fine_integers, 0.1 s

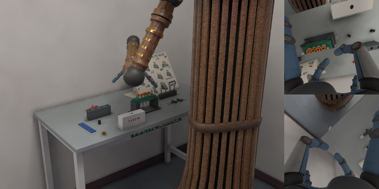R 471 -204 169, 0 -1 -100, 91 42 0, 32, tips 0 -25 163, 146 0 157, 0 26 163, -146 0 157. L 393 377 192, 0 0 -100, -82 58 0, 29, tips 0 24 163, 146 0 158, -1 -24 163, -145 0 159. Base. Camera -1631 800 909, 91 -21 -35, -23 -97 -1
47060,-20446,16935,16898,26419,-75,3174,0,-2532,16259,14584,2,15747,-6,2602,16313,-14589,2,15748,39255,37747,19181,14457,-27874,-15,2868,0,2431,16282,14571,6,15785,-51,-2397,16274,-14488,-22,15867,0,0,0

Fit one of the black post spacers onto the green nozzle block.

47046,-20434,16953,16903,26426,-60,3190,0,-2540,16262,14528,2,15777,-6,2615,16307,-14665,2,15708,38199,40253,20364,10037,-29746,-9,2911,0,2425,16262,14553,7,15803,-50,-2422,16291,-14596,-23,15808,7,-8,1
